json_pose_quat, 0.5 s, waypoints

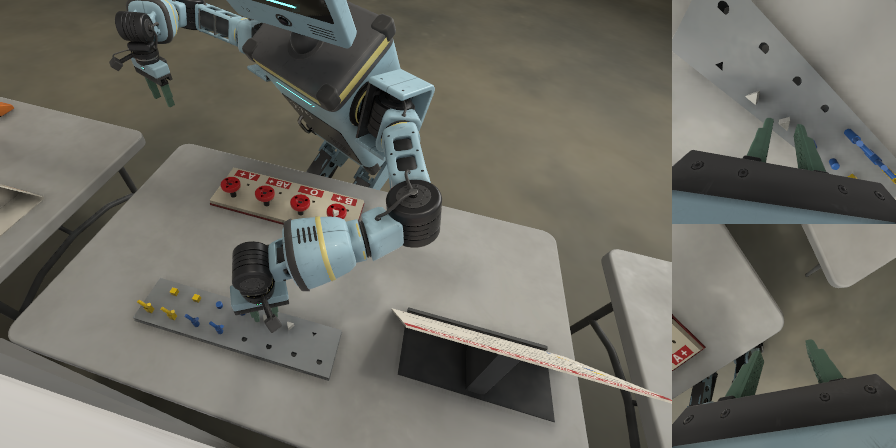R 400 -390 184, 0 -1 -100, 16 -99 1, 59. L 573 353 59, 0 1 -100, 87 -49 0, 30. Base. Camera 696 654 788, -46 -41 -79, -72 70 6
{"right": {"position": [0.400, -0.390, 0.184], "rotation": [0.003, 0.997, 0.080, -0.001], "gripper": 0.059}, "left": {"position": [0.573, 0.353, 0.059], "rotation": [0.004, -0.865, -0.503, -0.003], "gripper": 0.030}, "base": [0.000, 0.000, 0.000]}

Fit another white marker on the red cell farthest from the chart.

{"right": {"position": [0.400, -0.390, 0.183]}, "left": {"position": [0.572, 0.350, 0.036], "rotation": [0.000, -0.864, -0.503, -0.005]}}
